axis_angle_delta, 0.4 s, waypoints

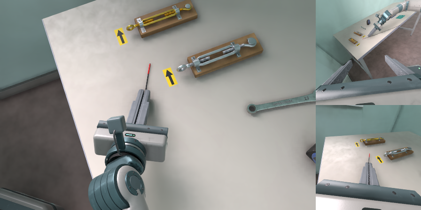R 584 -450 17, 81 15 -57, 18 -98 0, 2. L 588 6 184, 7 -82 -57, -100 -2 -9, 128. Camera 357 -588 719, 29 14 -95, 30 -95 -5

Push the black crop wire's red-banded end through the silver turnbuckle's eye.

right position: -0.6 -3.8 2.3; rotation: -0.02 0.04 1.00 9.1; gripper: 0.0
left position: 0.1 0.0 0.0; rotation: -0.85 -0.52 0.04 0.1
